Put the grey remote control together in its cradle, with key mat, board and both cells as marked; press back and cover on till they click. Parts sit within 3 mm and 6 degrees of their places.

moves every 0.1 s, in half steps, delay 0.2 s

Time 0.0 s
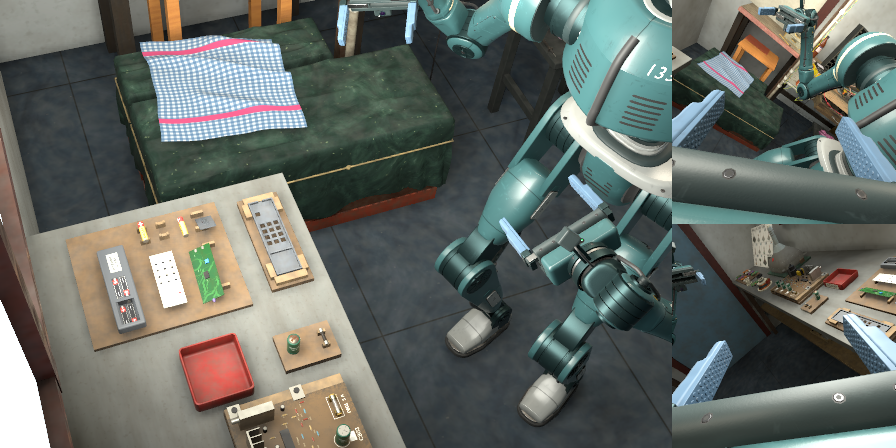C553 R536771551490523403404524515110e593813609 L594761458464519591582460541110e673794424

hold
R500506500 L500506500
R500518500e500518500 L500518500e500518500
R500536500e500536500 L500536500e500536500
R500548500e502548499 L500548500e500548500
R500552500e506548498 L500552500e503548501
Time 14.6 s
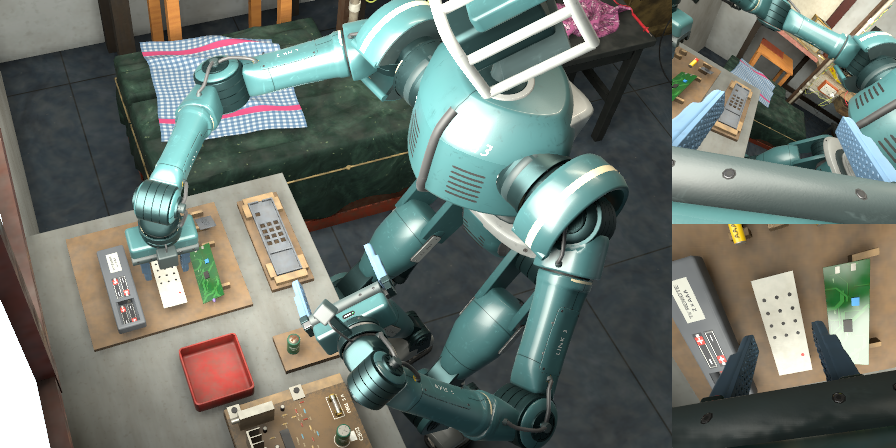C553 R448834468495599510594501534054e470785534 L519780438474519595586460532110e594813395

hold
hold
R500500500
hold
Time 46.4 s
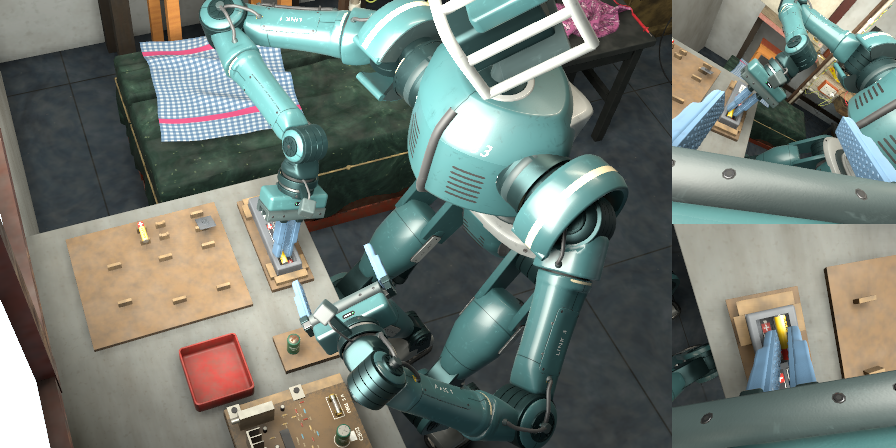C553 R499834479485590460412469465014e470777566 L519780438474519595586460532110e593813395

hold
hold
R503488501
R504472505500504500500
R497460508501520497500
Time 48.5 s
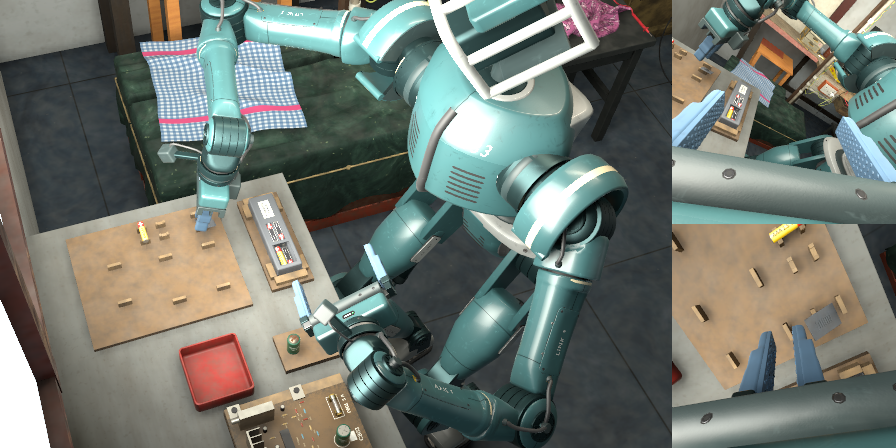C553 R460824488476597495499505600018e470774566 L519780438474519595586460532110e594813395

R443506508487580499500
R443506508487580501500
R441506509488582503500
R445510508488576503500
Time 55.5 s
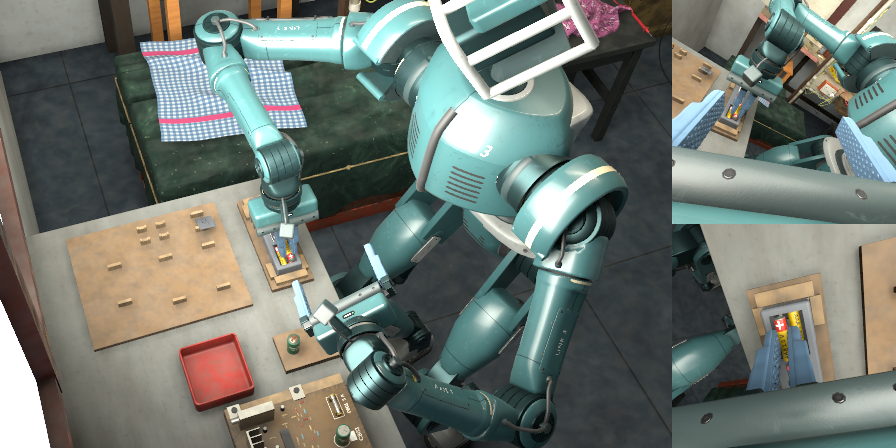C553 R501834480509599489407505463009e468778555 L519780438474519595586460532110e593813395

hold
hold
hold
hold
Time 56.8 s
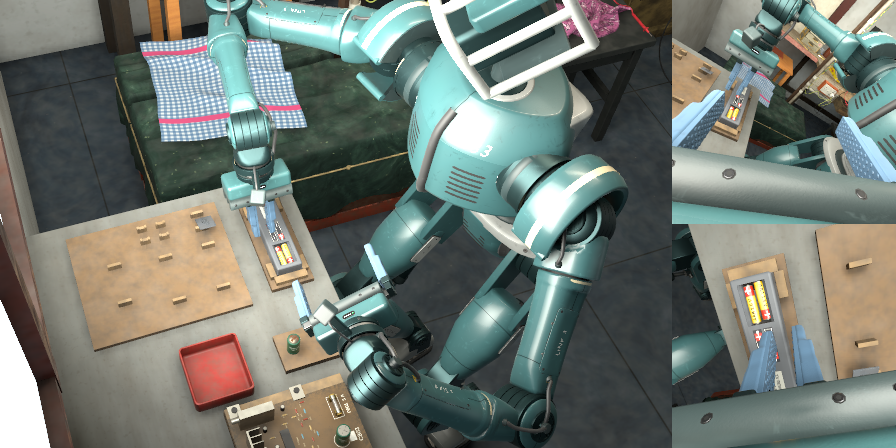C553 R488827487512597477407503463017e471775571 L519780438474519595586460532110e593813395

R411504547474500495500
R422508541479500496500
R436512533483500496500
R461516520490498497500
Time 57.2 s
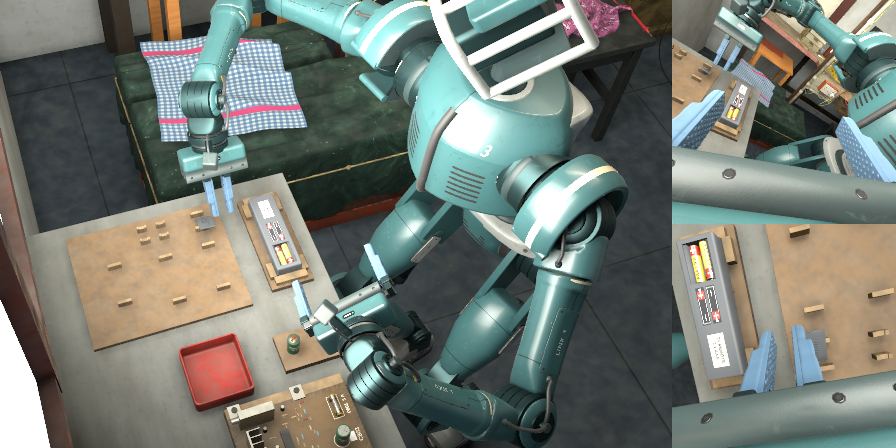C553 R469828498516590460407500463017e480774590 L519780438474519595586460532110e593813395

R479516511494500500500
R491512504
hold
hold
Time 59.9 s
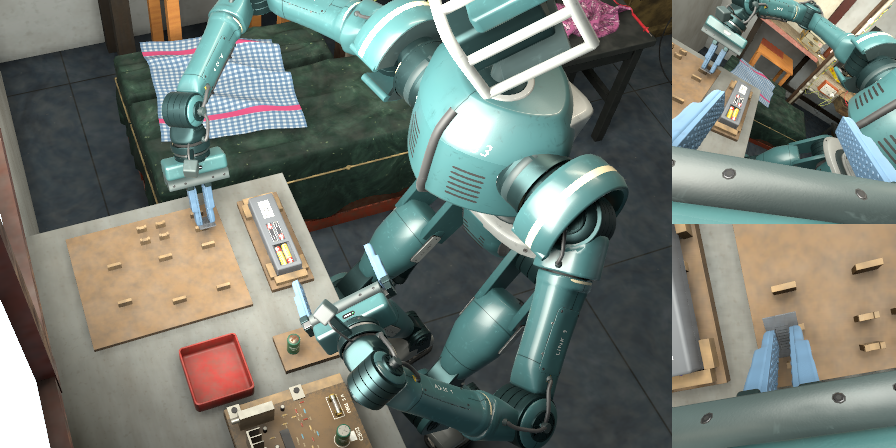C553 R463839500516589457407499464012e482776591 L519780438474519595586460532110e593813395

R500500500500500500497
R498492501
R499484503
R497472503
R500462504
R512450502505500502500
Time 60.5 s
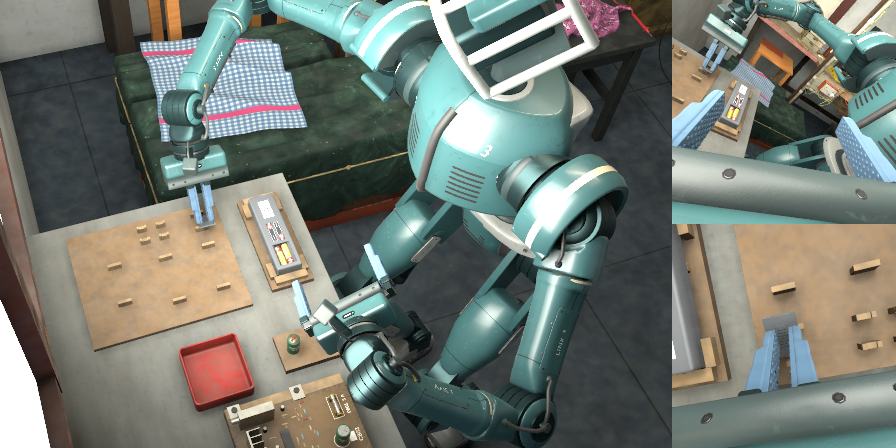C553 R462838500516589457407499464011e482775592 L519780438474519595586460532110e594813395

R527446493510500504500
R553462476520500507500
R577486460528500510500
R590498450531500511500
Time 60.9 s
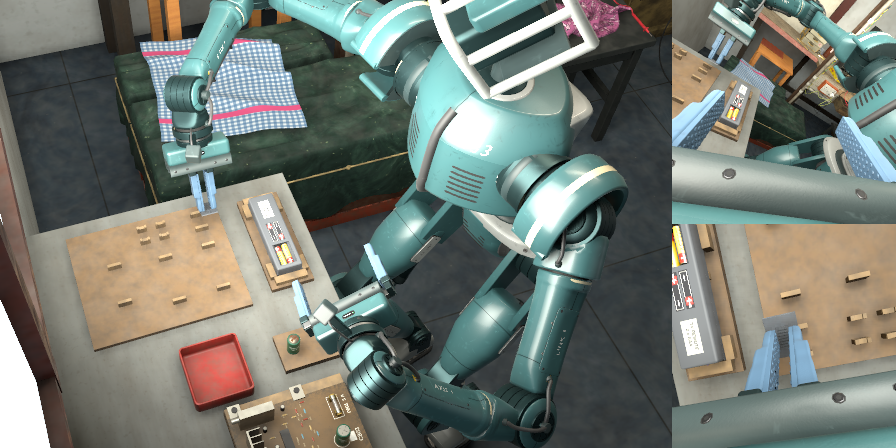C553 R465828500514591460407499464011e482773592 L519780438474519595586460532110e593813395

R592500449531500511500e451502392
R594500450531500511500e455498374
R591502452531500511500e464496359
R576512458526500511500
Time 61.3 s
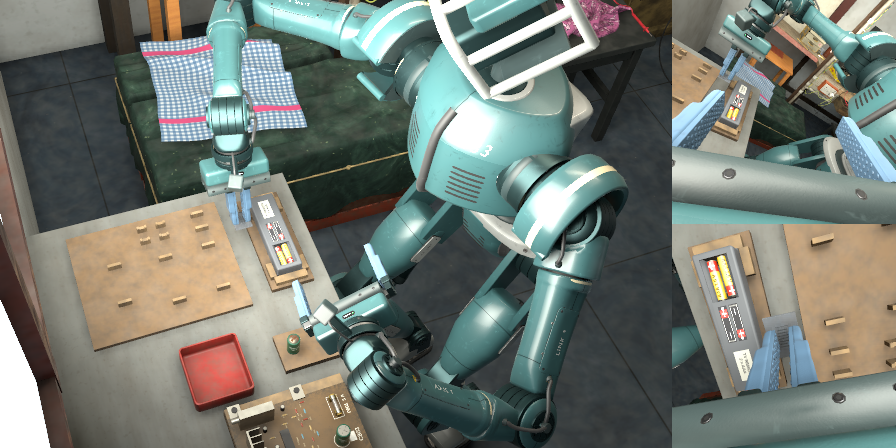C553 R482826490507598479407499464011e473774576 L519780438474519595586460532110e593813395

R558522468520500507500
R534528482512500504500
R517528493
R504516498
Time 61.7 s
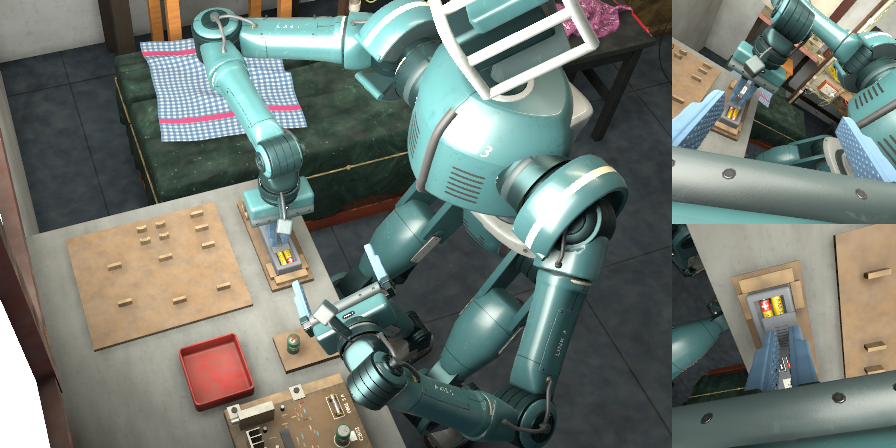C553 R498828481500600498407499463011e467774550 L519780438474519595586460532110e593813395

hold
hold
R499504498
R497510499497502499500
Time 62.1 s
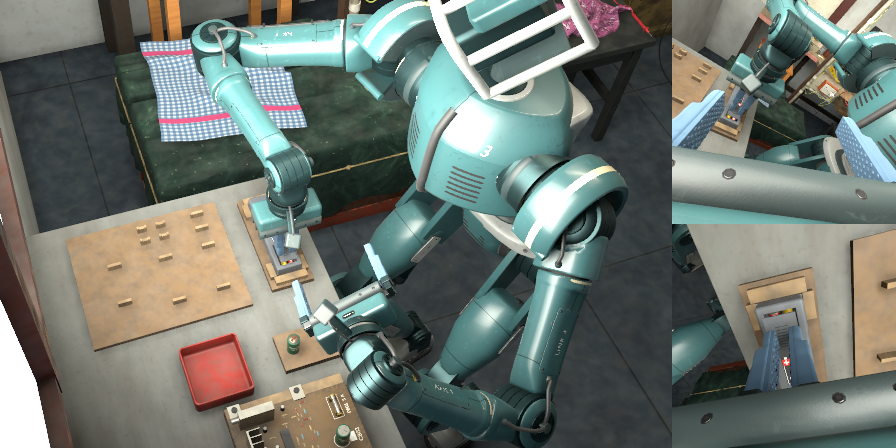C553 R500832480499600500407500463011e468776547 L519780438474519595586460532110e593813395

R498512501
R500510500
R500510500
R500510500
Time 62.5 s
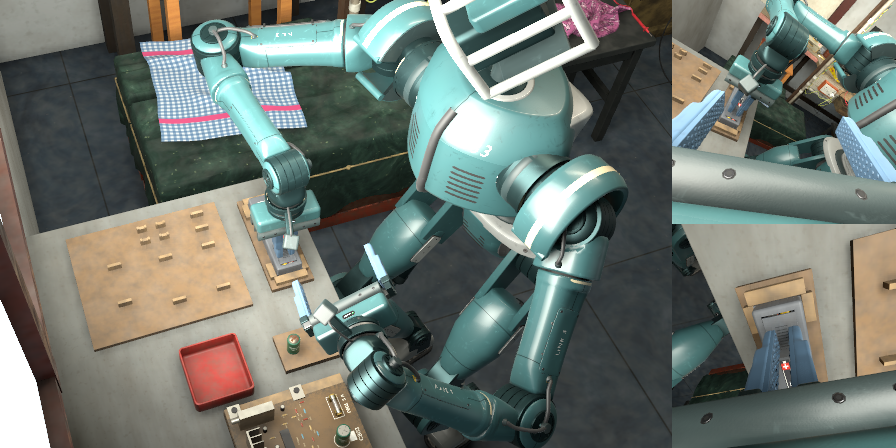C553 R500834480500600499407500464011e468777548 L519780438474519595586460532110e593813395

R500512500
R500516500
R500520500
R500522500
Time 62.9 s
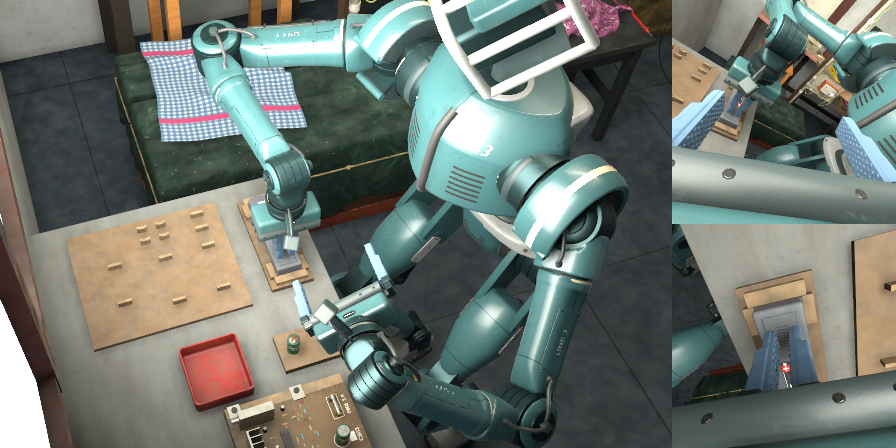C553 R500834480500600499407499464011e468777548 L519780438474519595586460532110e593813395

R500514500
R500508500
R500500500
R500494500
R500492500
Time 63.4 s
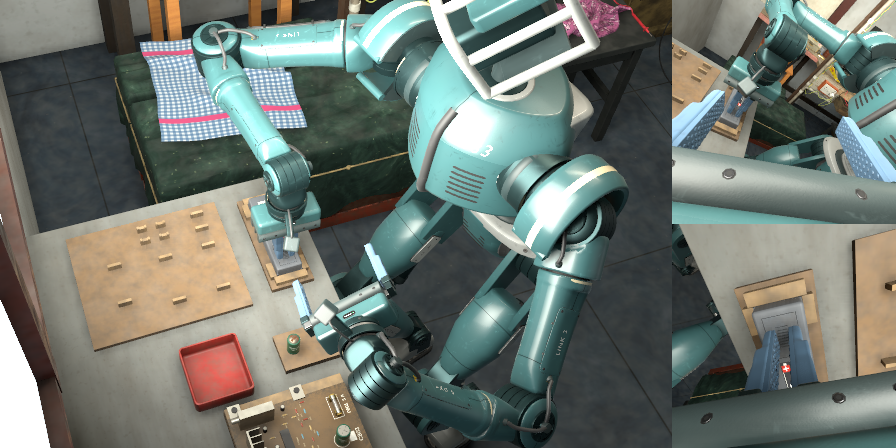C553 R500835480500600500407499464011e468777547 L519780438474519595586460532110e594813395

hold
hold
hold
R500504500
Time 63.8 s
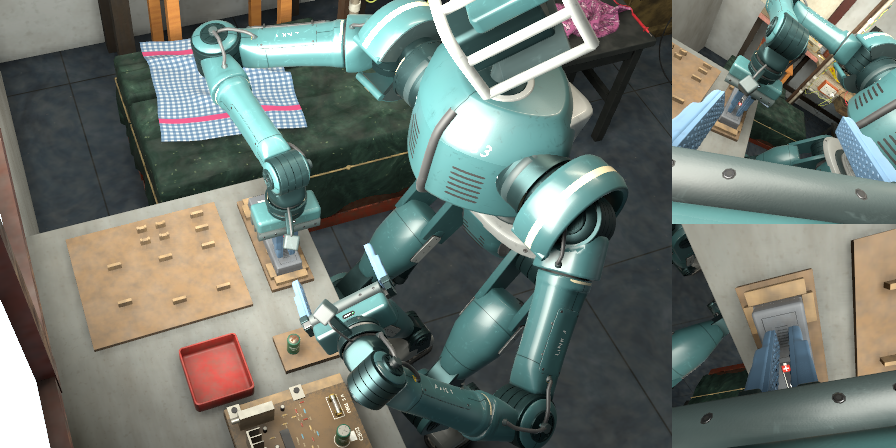C553 R500834480500600499407500464011e468777548 L519780438474519595586460532110e593813395

R500506500500500500508
R500506500
hold
hold
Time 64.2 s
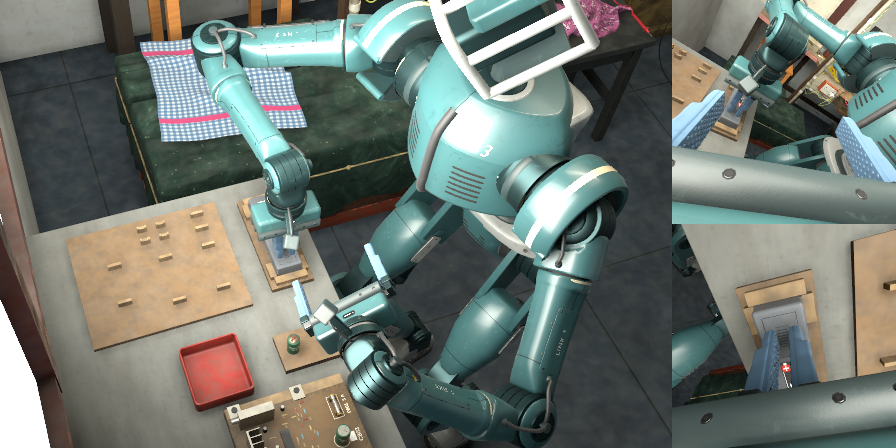C553 R500834480500600499407499464016e468777548 L519780438474519595586460532110e593813395

R500504500
R500494500
R499478503
R499454507
R494436518500500500540
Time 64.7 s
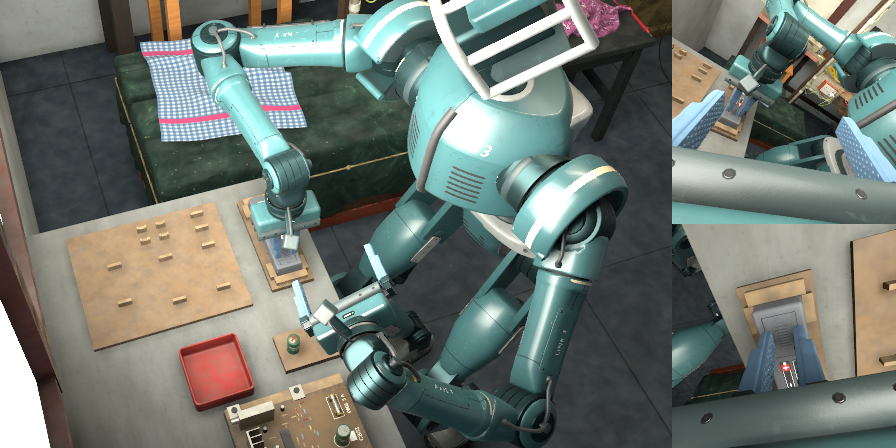C553 R500833480500600499407500464019e468777548 L519780438474519595586460532110e593813395

R488428533501498502540
R482424546503498501540
R481430549502500499540
R481440544500500500540
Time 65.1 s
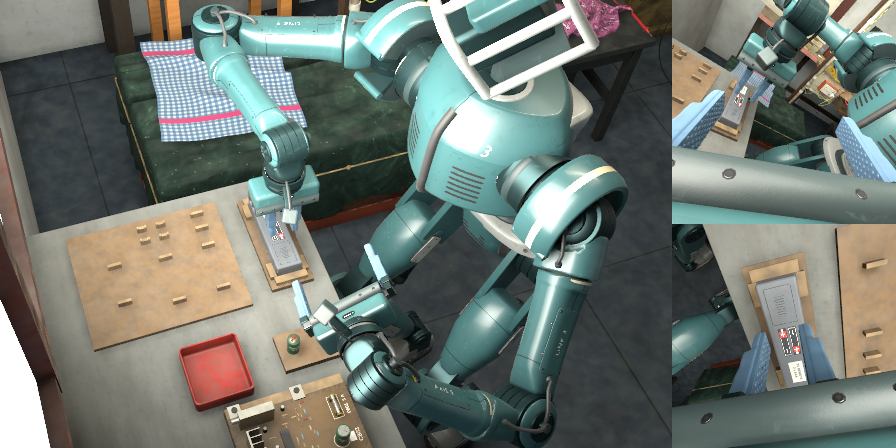C553 R498819484499600499407499464034e467771551 L519780438474519595586460532110e593813395

R486456534500500500532
R492472523e505482524
Re503484512
R499496503
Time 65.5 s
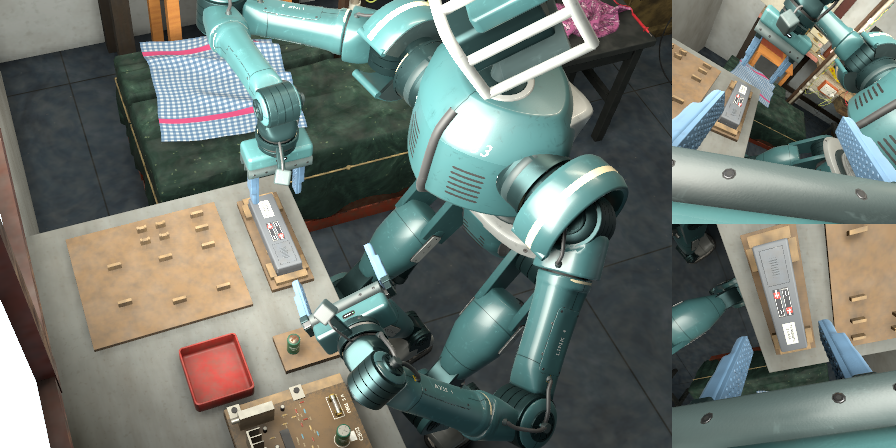C553 R495808493500600499407499464070e468765562 L519780438474519595586460532110e593813395

R500500500
hold
R500504500500500500482
R502514495495500498500
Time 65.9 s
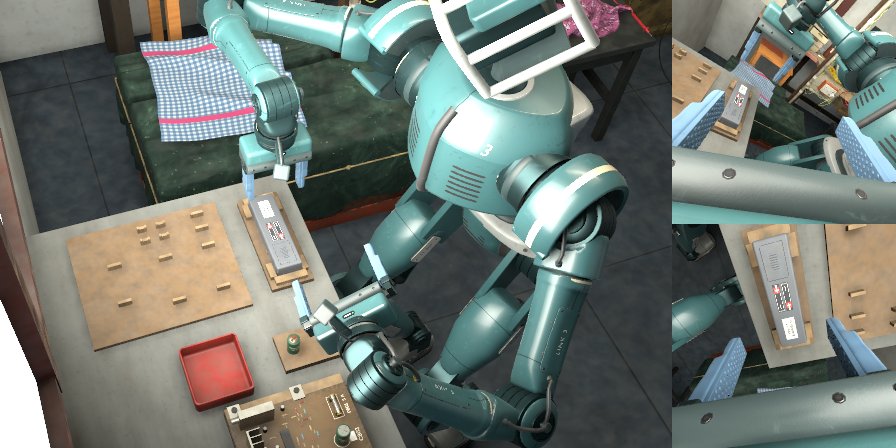C553 R494807493500600499407500464080e469763563 L519780438474519595586460532110e594813395

R504530488487500495500
R507552480479500491500
R509570475471500488500
R508578473469500487500
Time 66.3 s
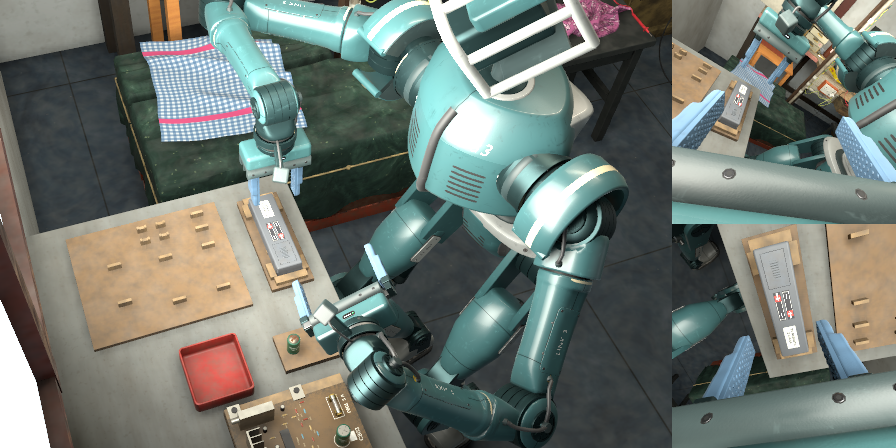C553 R495811492502600493407500464062e469765565 L519780438474519595586460532110e594813395

R507578475469502489500
R506568482479502491500
R503554490488500496500
R500538496
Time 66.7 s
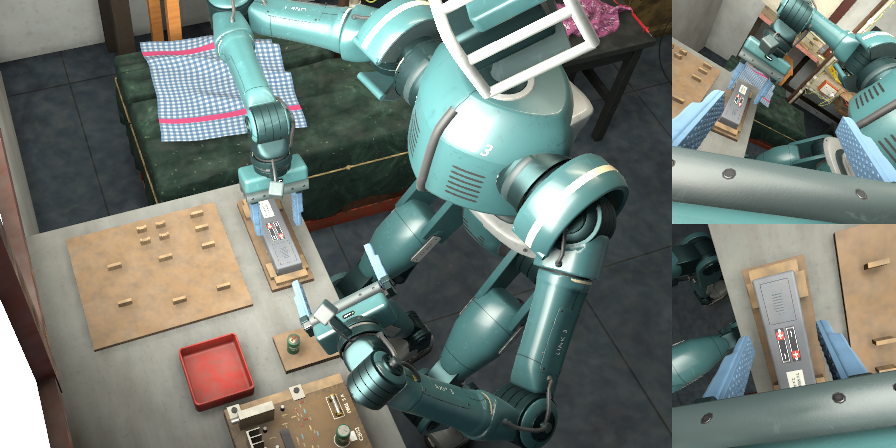C553 R497828487510596473407500464062e472775573 L519780438474519595586460532110e594813395

R501528497
R500520500
R500514500
hold
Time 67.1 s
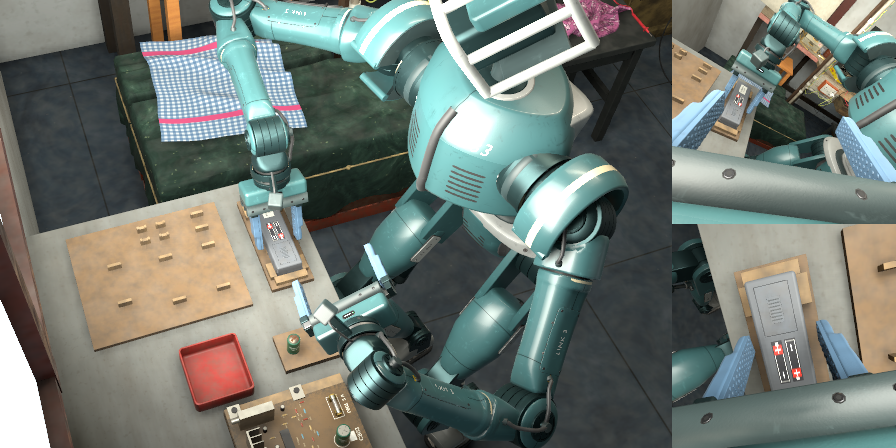C553 R497835486511595470407499464062e474779575 L519780438474519595586460532110e594813395

R500502500
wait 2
R502500499500502500496
R503500501
hold
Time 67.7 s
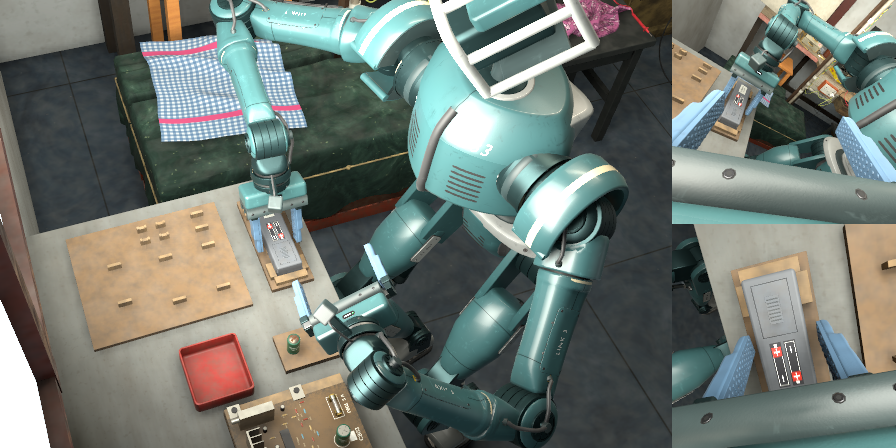C553 R497837486511595470407499464062e474780575 L519780438474519595586460532110e594813395

R500500500500500500496
hold
R500500500500500500496
hold
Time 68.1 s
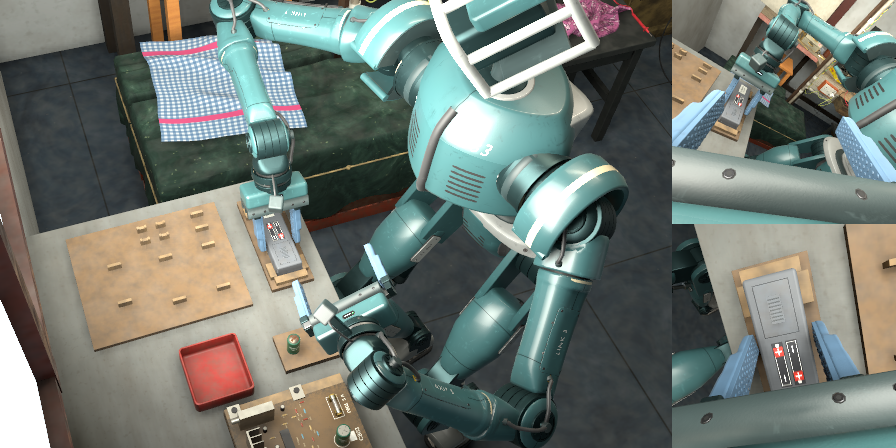C553 R497837486511595470406499465054e474780575 L519780438474519595586460532110e594813395

R500500500500498500496
hold
R500500500500500500496
hold
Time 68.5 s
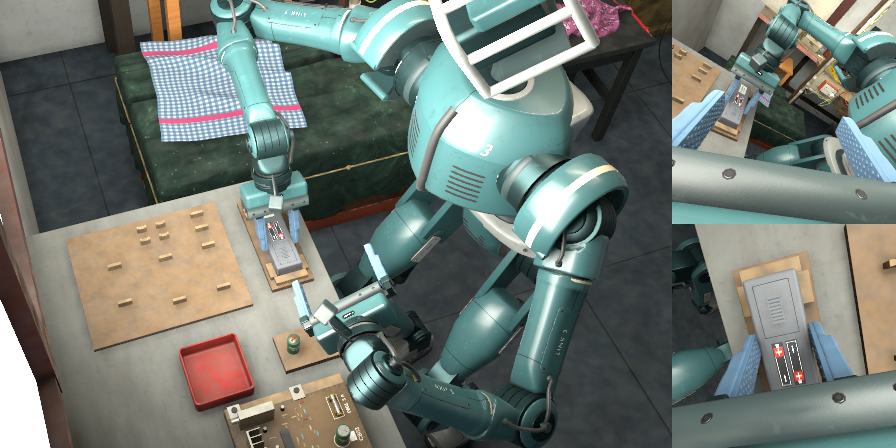C553 R497837486511595470407499464048e474780575 L519780438474519595586460532110e594813395

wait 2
R499500503
R499500503502500499500
R499502503
R500504500502500499500
R500504500503500501510
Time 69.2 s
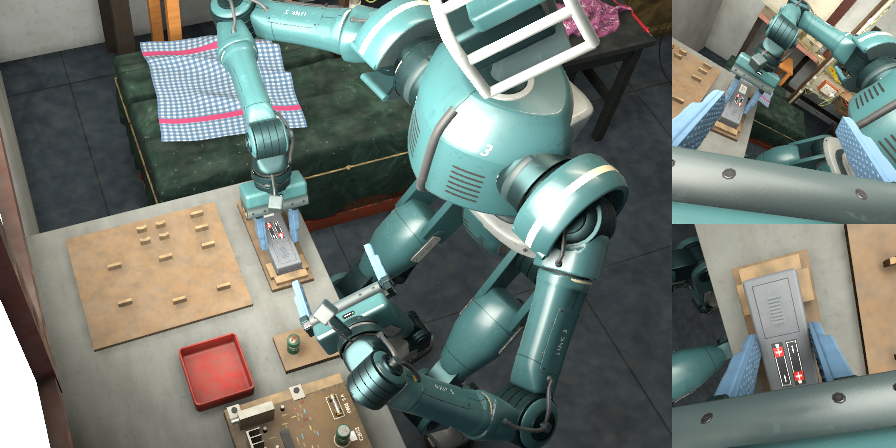C553 R497837487511595471407500464048e474780575 L519780438474519595586460532110e594813395

hold
hold
hold
hold
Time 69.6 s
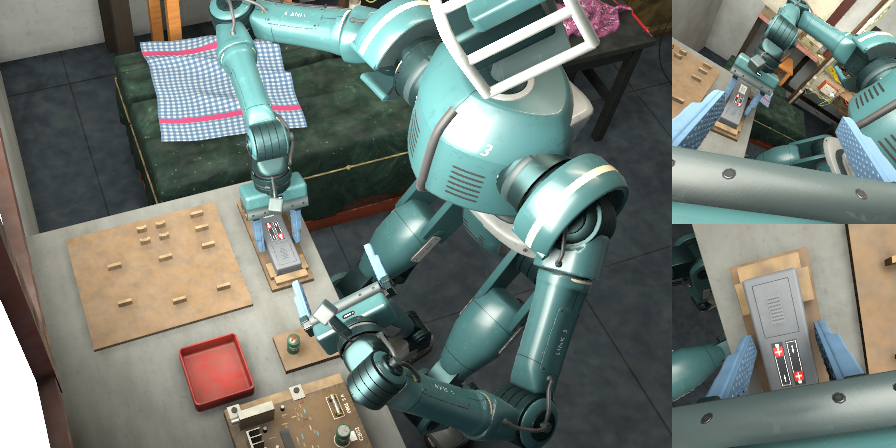C553 R497837487510595472407500464058e473780574 L519780438474519595586460532110e594813395

hold
R500492500
R500484500
R500472500
R501462502
R500452504
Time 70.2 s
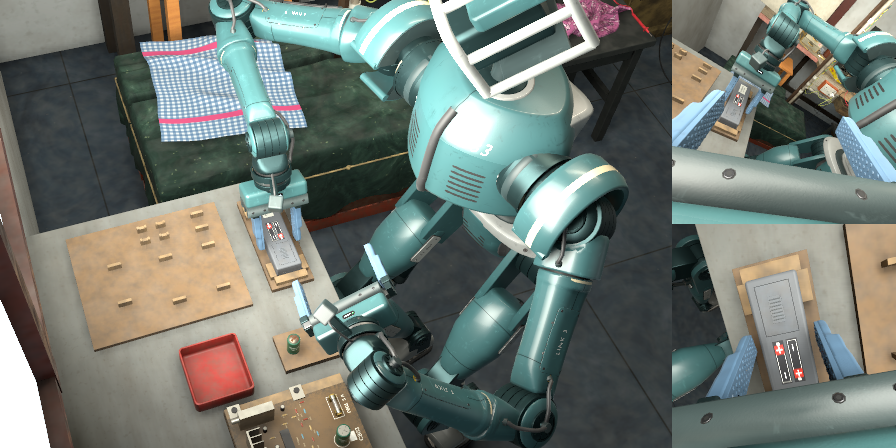C553 R497835486511595472407500464058e473780575 L519780438474519595586460532110e594813395

R497442508500498500522
R494438518
R490434523
R491440525e509468527
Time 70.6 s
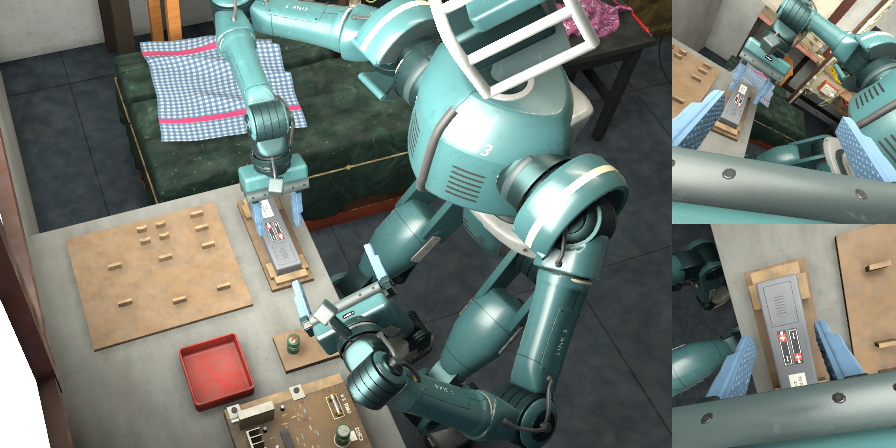C553 R497824488511595472407500464063e473776575 L519780438474519595586460532110e594813395

R492450523
R494466518
R496480510
R498490505
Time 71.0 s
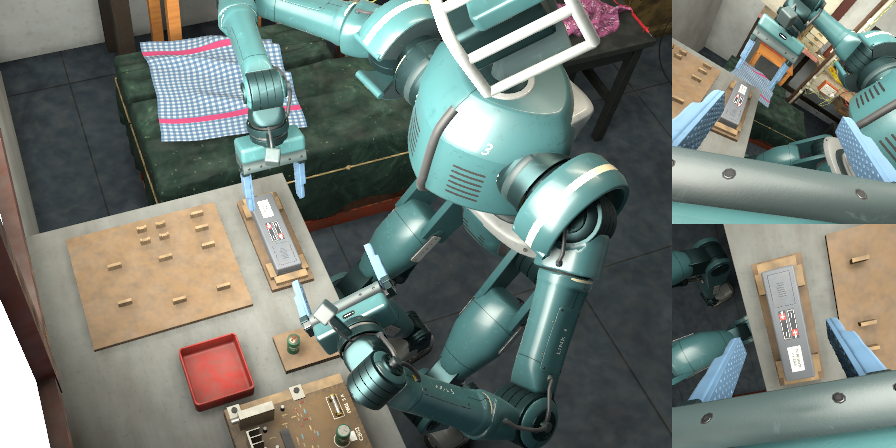C553 R495812493511595471407500464080e475770581 L519780438474519595586460532110e594813395

hold
R500500500
hold
hold
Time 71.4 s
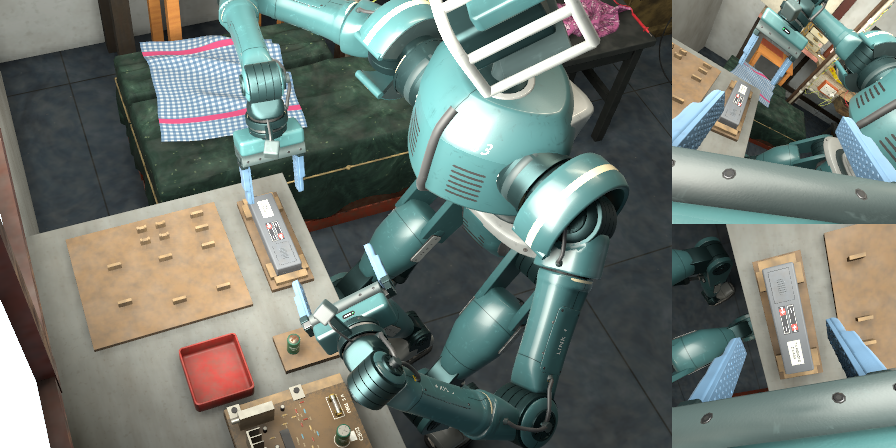C553 R495810494511595471407500464080e476769582 L519780438474519595586460532110e594813395

hold
hold
hold
hold
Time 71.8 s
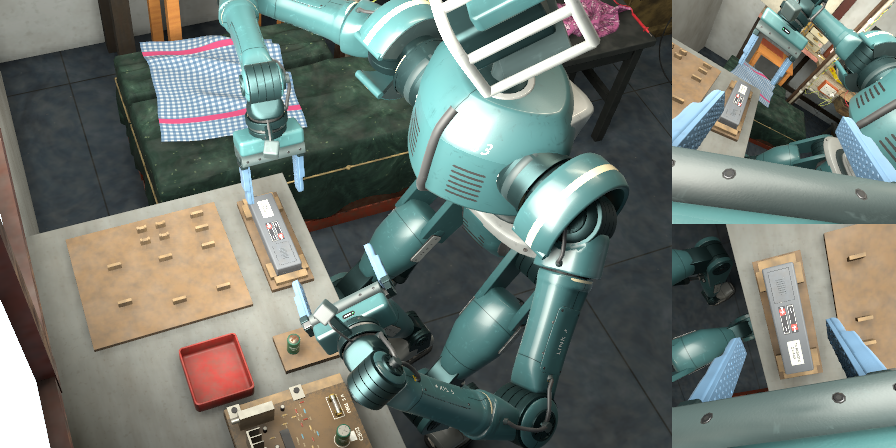C553 R495810493511595472407500464080e475769582 L519780438474519595586460532110e594813395

hold
hold
hold
hold
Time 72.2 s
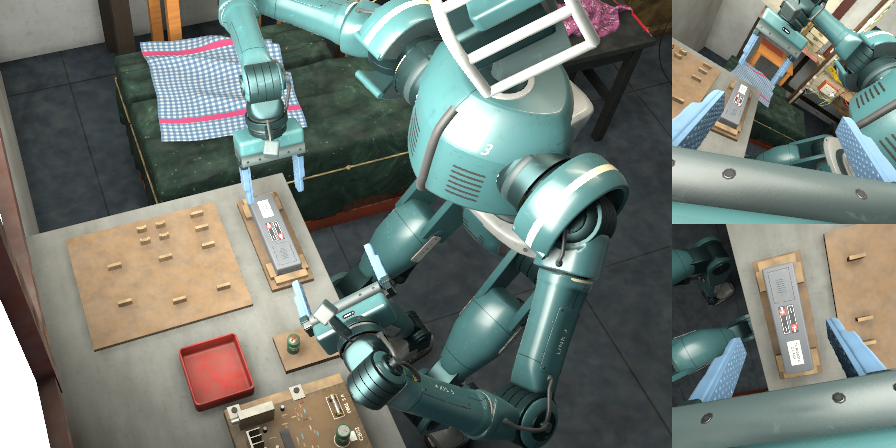C553 R495810493511595472407500464080e475769582 L519780438474519595586460532110e594813395

done
